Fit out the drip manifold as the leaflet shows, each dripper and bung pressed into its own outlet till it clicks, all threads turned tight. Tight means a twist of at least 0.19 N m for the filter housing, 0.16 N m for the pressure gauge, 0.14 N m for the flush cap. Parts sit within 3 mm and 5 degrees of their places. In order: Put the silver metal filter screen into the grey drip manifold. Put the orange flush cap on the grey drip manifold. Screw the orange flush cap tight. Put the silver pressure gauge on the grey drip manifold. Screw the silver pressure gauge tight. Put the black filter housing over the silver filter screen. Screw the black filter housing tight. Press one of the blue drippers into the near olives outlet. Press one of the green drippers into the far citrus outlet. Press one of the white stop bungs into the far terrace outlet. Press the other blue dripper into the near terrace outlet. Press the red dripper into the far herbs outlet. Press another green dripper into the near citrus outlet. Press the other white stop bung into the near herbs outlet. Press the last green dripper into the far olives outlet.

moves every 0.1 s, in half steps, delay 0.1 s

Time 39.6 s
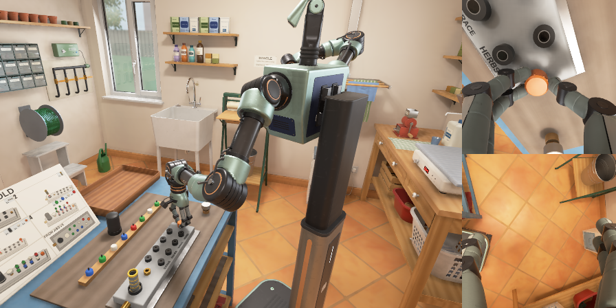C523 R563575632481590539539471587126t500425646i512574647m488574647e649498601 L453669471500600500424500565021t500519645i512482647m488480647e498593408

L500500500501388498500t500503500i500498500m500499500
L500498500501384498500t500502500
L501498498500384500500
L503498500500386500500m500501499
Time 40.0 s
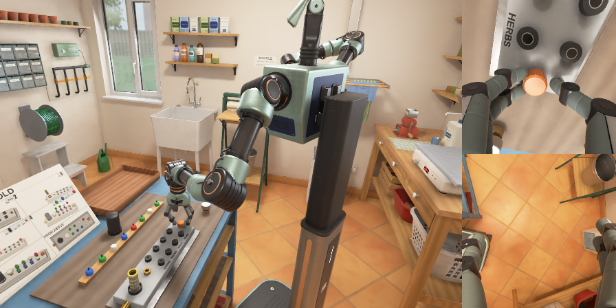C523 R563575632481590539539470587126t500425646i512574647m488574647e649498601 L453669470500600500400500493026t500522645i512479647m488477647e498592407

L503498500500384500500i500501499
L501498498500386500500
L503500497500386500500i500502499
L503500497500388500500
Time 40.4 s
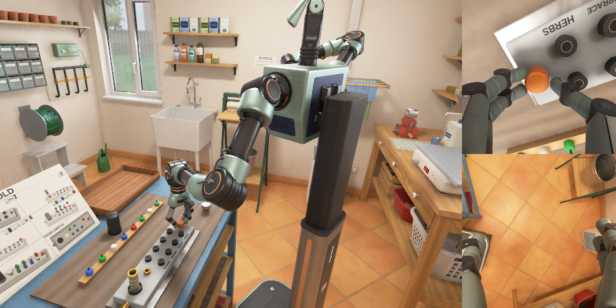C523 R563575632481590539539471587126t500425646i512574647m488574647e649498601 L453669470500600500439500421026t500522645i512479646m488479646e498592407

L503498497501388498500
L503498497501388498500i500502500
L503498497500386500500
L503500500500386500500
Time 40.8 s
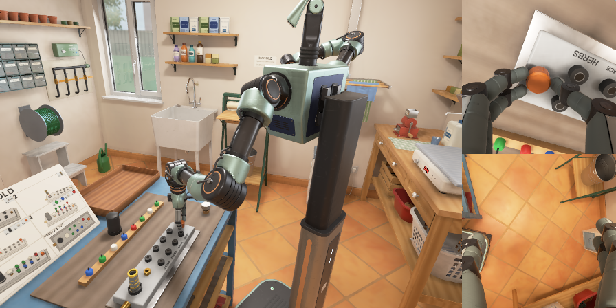C523 R563575632481590539539471587126t500425646i512574647m488574647e649498601 L453669470500600500517500401025t500522645i512480646m488479646e498592407

L503498500500388500500
L503498500500386500500
L503498500500388500500i500499500
L502498501502384501500
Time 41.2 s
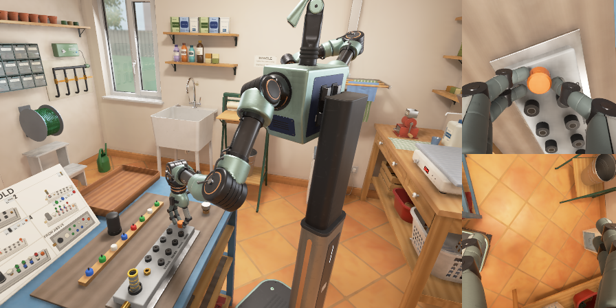C523 R563575632481590539539471587126t500425646i512574647m488574647e649498601 L454669470500600500584500446025t500522645i512481646m488479646e498592407

L502498501502388501500
L502498501500386500500
L502500501501386498500t500498499
L500500500501384498500
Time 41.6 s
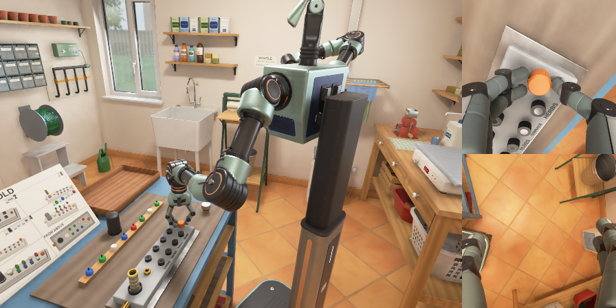C523 R563575632481590539539471587126t500425646i512574647m488574647e649498601 L454669471500600500597500526026t500523645i512480646m488479646e499592407

L500498497500388500500
L498498499500386500500
L500498500500388500500
L501500498500386500500t500499500
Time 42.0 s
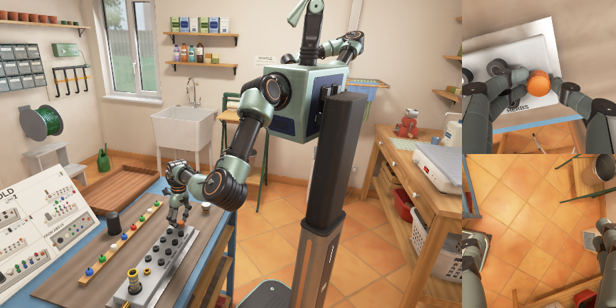C523 R563575632481590539539471587126t500425646i512574647m488574647e649498601 L453669471500600500546500589025t500522645i512480646m488479646e498593407

L501498498500386500500
L500498497500392500500t500498501i500504500m500503501
L501498498500432500500t500497501
L501500498500474500500t500496500i500504500m500504500
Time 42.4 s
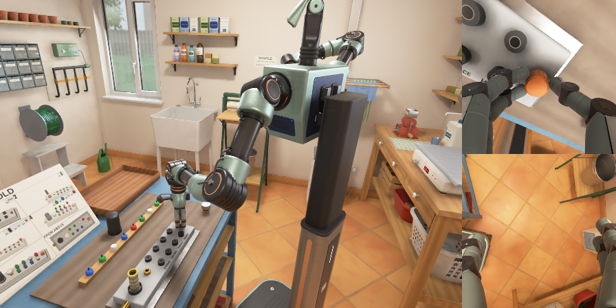C523 R563575632481590539539471587126t500425646i512574647m488574647e649498601 L453669471500600500471500596023t500520645i512481646m488479647e498593408

Lt500499500i500501500m500501500
Lt500492497i500506498m500508497
Lt500483493i500513495m500515495
Lt500478489i500517493m500519492
hold
Lt500478490i500516494m500519493
L503496500t500479490
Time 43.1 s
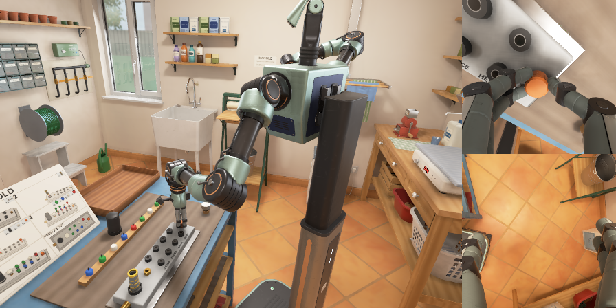C523 R563575632481590539539470587126t500425646i512574647m488574647e649498601 L453669471500600500466500594017t500517644i512485646m488480646e499593408

L504496501
hold
hold
L504496501502546501500
L506496499502592501500
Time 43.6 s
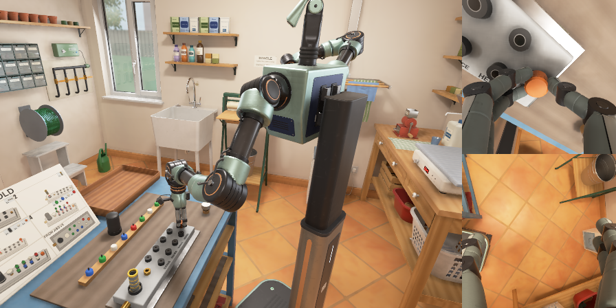C523 R563575632481590539539470587126t500425646i512574647m488574647e649498601 L453669471500600500469500595017t500517644i512485646m488480646e499593408

L506496499500612500500
L506498499500614500500
L505498497500614500500
L504496495500614500500
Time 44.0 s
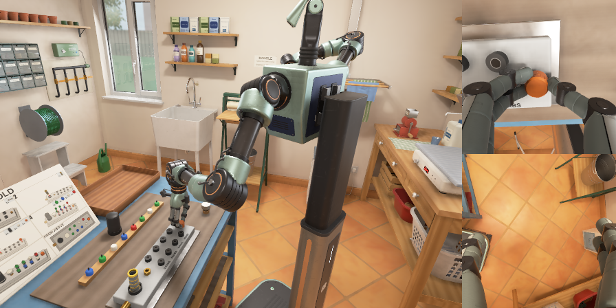C523 R563575632481590539539471587126t500425646i512574647m488574647e650498601 L454669471500600500548500588017t500517644i512485646m488480646e499593408

L504498495500614500500
L502498494499614502500
L501498493499616502500
L499498494500616500500
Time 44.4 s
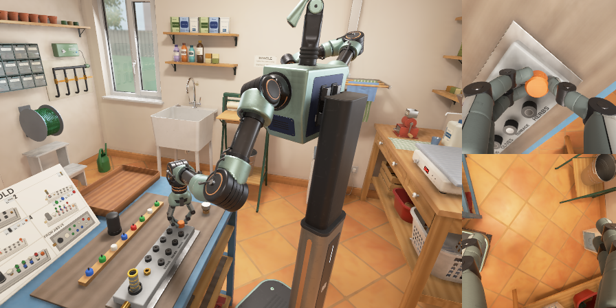C523 R563575632481590539539471587126t500425646i512574647m488574647e650498601 L454669471500600500597500524017t500517645i512485646m488481646e499593407

L498498493500614500500
L497498495499616502500
L497498495499616502500
L494496495500616500500
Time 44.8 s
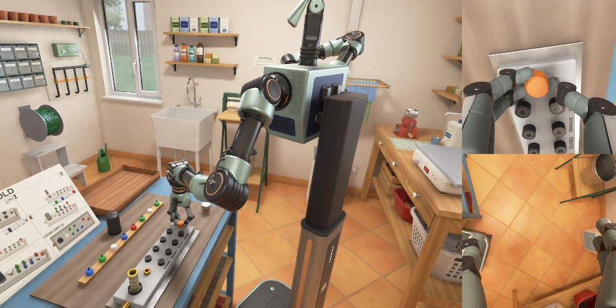C523 R563575632481590539539471587126t500425646i512574647m488574647e650498601 L455669471500600500583500445017t500518645i512485646m488481646e499593407

L494498495502614501500
L493498496500616503500
L493496499500614503500
L493498499499614502500
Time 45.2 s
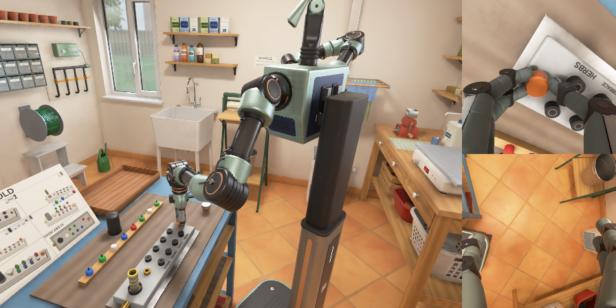C523 R563575632481590539539471587126t500425646i512574647m488574647e649498601 L455669470500600500515500401017t500518645i512485646m488481646e499592407

L492498501499616502500
L493496502500612500500
L492496504502612501500
L493498505502616501500
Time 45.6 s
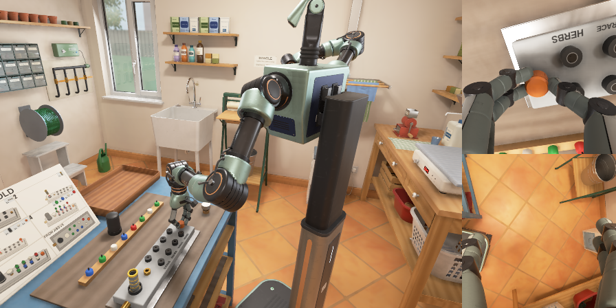C523 R563575632481590539539470587126t500425646i512574647m488574647e649498601 L454669470501600500438500422017t500517645i512485646m488481646e499592407

L495496506500616503500
L496496507502612501500
L498498506502614501500
L499496507502614501500
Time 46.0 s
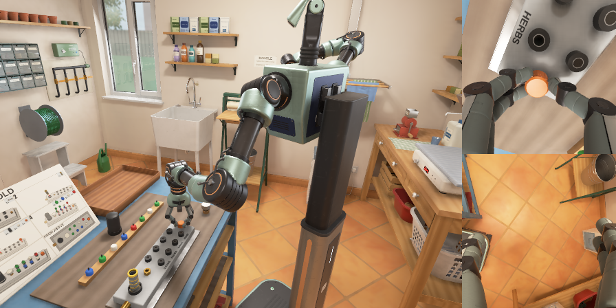C523 R563575631481590539539470587126t500425646i512574647m488574647e649498601 L453669470500600500400500494017t500517645i512485646m488481646e498593407

L501496506502616501500
L502496507502606501500t500484493i500512495m500514495
L503496505502566501500t500494498i500504499m500505499
L502496504502518501500t500501500i500499500m500499500
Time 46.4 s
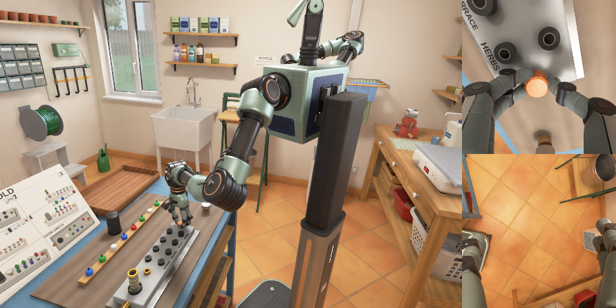C523 R563575632481590539539470587126t500425646i512574647m488574647e649498601 L453669470500600500425500566018t500517645i512485646m488481646e498593408

L503496503500458500500t500502500i500498500m500498500
L502498501500412500500t500503500i500498500m500498500
L502498501502388501500
L502498501502386501500t500501500
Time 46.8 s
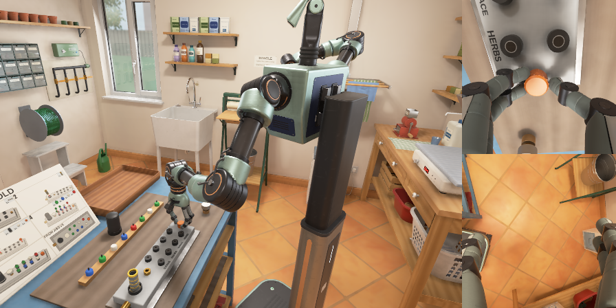C523 R563575632481590539539470587126t500425646i512574647m488574647e649498601 L453669471500600500406500534024t500520645i512481647m488478647e499593408

L501498498501384498500i500501499m500500499
L501498498501386498500i500502499m500501500
L500498497500386500500m500501500
L501498498500384500500
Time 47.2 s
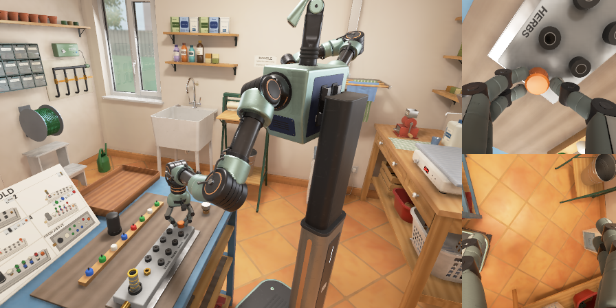C523 R563575632481590539539471587126t500425646i512574647m488574647e649498601 L453669471500600500412500453025t500521645i512480646m488478647e498592407

L503500497500386500500i500502499
L503500497500386500500
L501498498500386500500i500502500
L501498498500386500500i500502500
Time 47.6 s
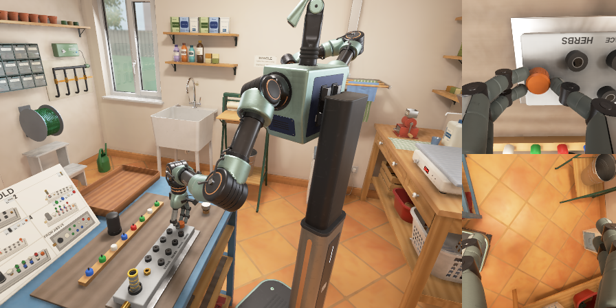C523 R563575632481590539539471587126t500425646i512574647m488574647e649498601 L454669470500600500475500403024t500521645i512481646m488479647e499592407

L503498500501384498500
L504500498501386498500t500499499
L503498500500388500500t500498499
L503498500500388500500
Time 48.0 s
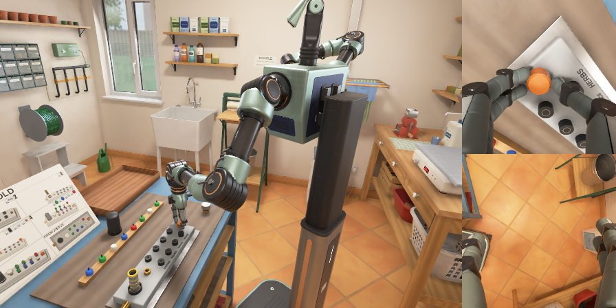C523 R563575632481590539539471587126t500425646i512574647m488574647e649498601 L454669470500600500555500417024t500522645i512482646m488479647e499592407

L503498500500386500500
L503498500500384500500
L502498501500386500500t500498500
L500500500502386501500
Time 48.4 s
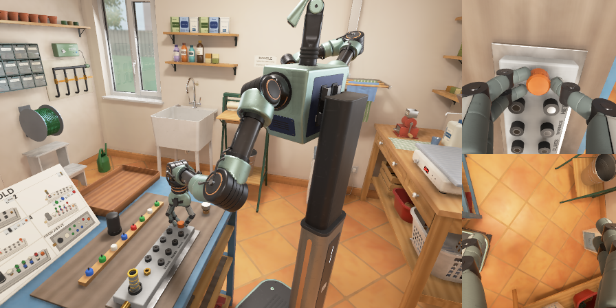C523 R563575632481590539539471587126t500425646i512574647m488574647e649498601 L454669471500600500599500484024t500521645i512482646m488479647e499593407

L500500500500386500500t500498500
L500498500500386500500
L500498500500384500500t500498499i500500499
L500498497500384500500i500499500
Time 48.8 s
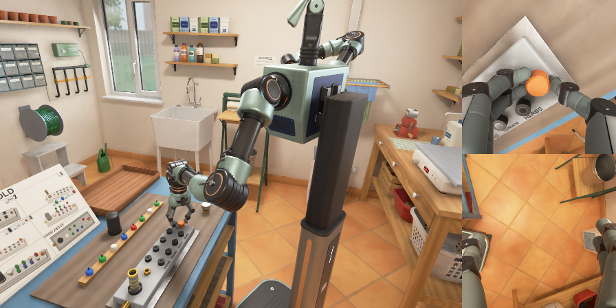C523 R563575632481590539539471587126t500425646i512574647m488574647e649498601 L454669471500600500579500562023t500520645i512482646m488479647e499593408

L500498497500386500500
L501498498500384500500
L501500498500388500500
L498500499500396500500t500502501i500498501m500504500
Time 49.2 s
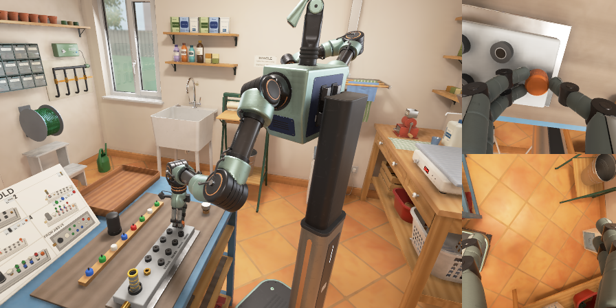C523 R563575632481590539539471587126t500425646i512574647m488574647e649498601 L454669471500600500506500600023t500520644i512481646m488479647e499593408

L500498500500432500500t500503501m500505500
L501498498502474501500m500502500
Lt500493498i500506498m500506498
L501498498500500500500t500484494i500513495m500513495
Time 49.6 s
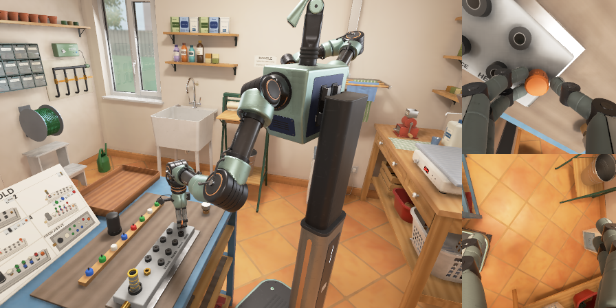C523 R563575632481590539539471587126t500425646i512574647m488574647e649498601 L453669471499600500466500594025t500522645i512480647m488480647e499593408

Lt500478490i500518493m500518492
Lt500486494i500511496m500513495
L502498501500508500500t500487496i500510497
L503498500500546500500
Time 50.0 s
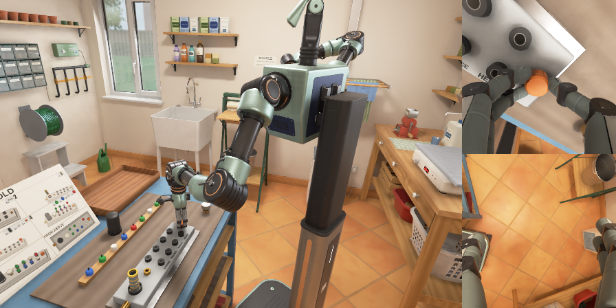C523 R563575632481590539539471587126t500425646i512574647m488574647e649498601 L453669471500600500467500594018t500518644i512484645m488481646e499593408

L503498500502588501500t500486495i500511496m500514495
L503498500500610500500t500487495m500513496
L503498500500612500500i500511497
L503498497500616500500
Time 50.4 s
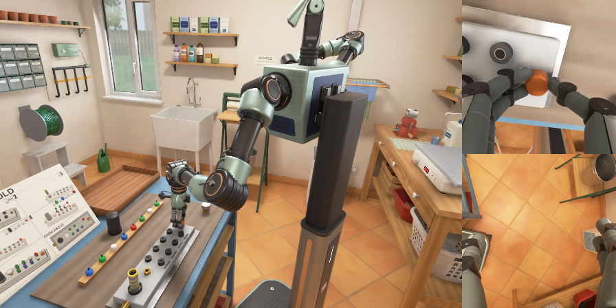C523 R563575632481590539539471587126t500425646i512574647m488574647e649498601 L454669471500600500529500596018t500518644i512483646m488481646e499593408

L503498497500614500500
L503498497499612502500i500510496
L501498496500614503500
L501500496500616500500t500485494i500511496m500513495
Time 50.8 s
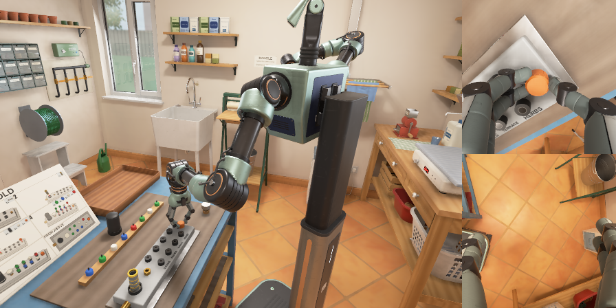C523 R563575632481590539539471587126t500425646i512574647m488574647e649498601 L454669471500600500590500544018t500518645i512484646m488482647e499593408

L500500497500614500500t500483492i500512495m500515494
L498498496500612500500t500480491i500514494m500516493
L498498496500614503500t500479490i500515494m500517493
L498498496500612503500
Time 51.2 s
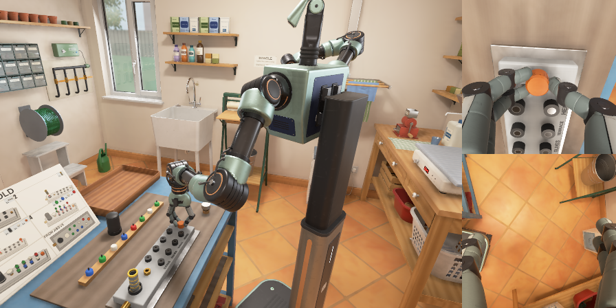C523 R563575632481590539539471587126t500425646i512574647m488574647e649498601 L454669471500600500593500463018t500518644i512484646m488482646e499593407

L497498497499616502500
L497498497500614500500
L496498499500614500500
L496498499502616501500
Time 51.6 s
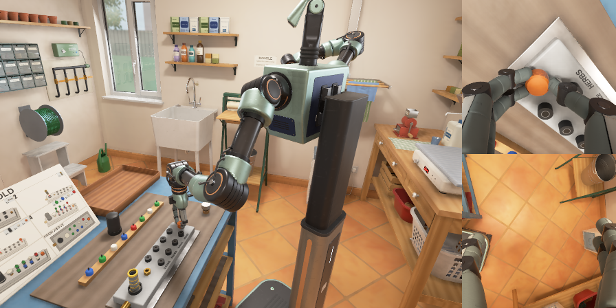C523 R563575632481590539539471587126t500425646i512574647m488574647e649498601 L454669470500600500535500406018t500518644i512484646m488482646e499593407

L496498499502614501500
L494498501500612503500
L496498502500616503500
L496498502500616500500
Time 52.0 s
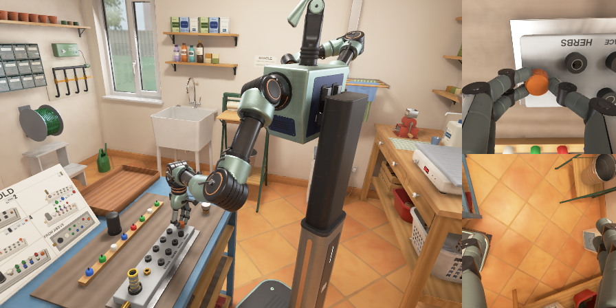C523 R563575632481590539539471587126t500425646i512574647m488574647e649498601 L454669470500600500455500411017t500518644i512484646m488482646e499592407

L496498502500614500500
L497498503502614501500
L497498503502616501500
L499498504502616501500
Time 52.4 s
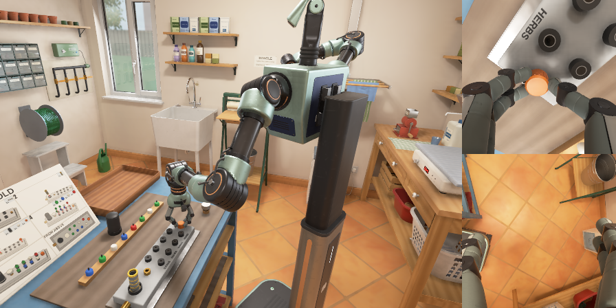C523 R563575632481590539539471587126t500425646i512574647m488574647e649498601 L454669470500600500404500474017t500517644i512484646m488482646e499593407

L499498504502614501500
L499498504502612501500
L502498504500606500500t500485494i500512496m500513495
L502498504500568500500t500495499i500504499m500505499
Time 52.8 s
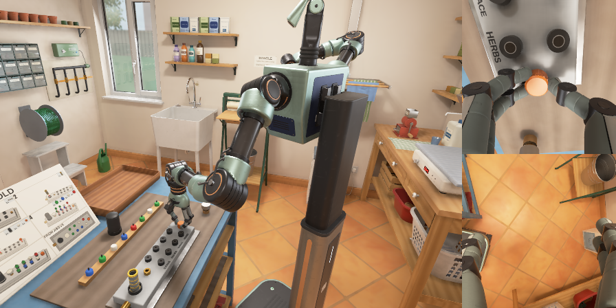C523 R563575632481590539539470587126t500425646i512574647m488574647e649498601 L453670471500600500415500553018t500517644i512484646m488482646e499593408

L502498501502518501500t500501500i500499500m500499500
L502498501502458501500t500502500i500498500m500498500
L500498500500410500500
L500498500500390500500
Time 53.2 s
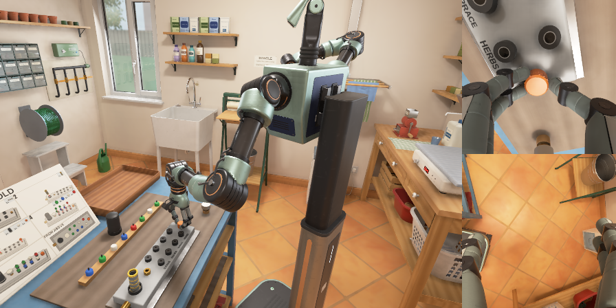C523 R563575632481590539539470587126t500425646i512574647m488574647e649498601 L453669471500600500415500552022t500520644i512481646m488479647e499593408

L501498498500386500500
L503498500501384498500
L501498498501384498500
L501500498500386500500t500499500i500502499
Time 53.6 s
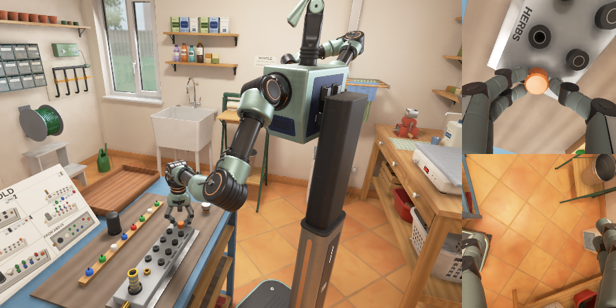C523 R563575632481590539539471587126t500425646i512574647m488574647e649498601 L453669471500600500404500472023t500520644i512480646m488479647e499593408

L501500498500386500500
L504498498500386500500
L503498497500386500500
L503498497500386500500i500502499
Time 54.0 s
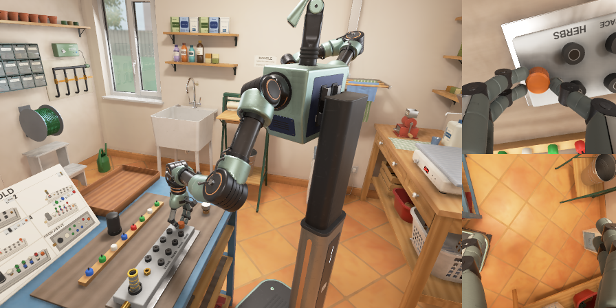C523 R563575632481590539539471587126t500425646i512574647m488574647e649498601 L453669470500600500456500410024t500520645i512481646m488479647e499593407

L504500498500386500500t500498499
L503500500500388500500
L503498500500388500500i500502500
L503498500502386501500
